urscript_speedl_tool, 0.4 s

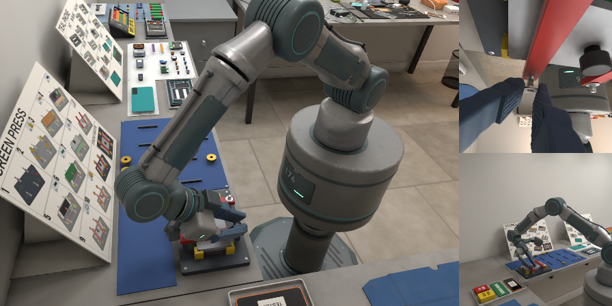R 56 587 480, 71 63 32, -25 -20 95, 16. Base. Camera 657, 4 64 77, 100 -6 0

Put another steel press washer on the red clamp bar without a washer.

speedl(in_tool([0.005, -0.002, 0.013, -0.03, 0.01, 0.00]), a=5)
rq_move(217)
set_base([0.000, 0.000, 0.000])
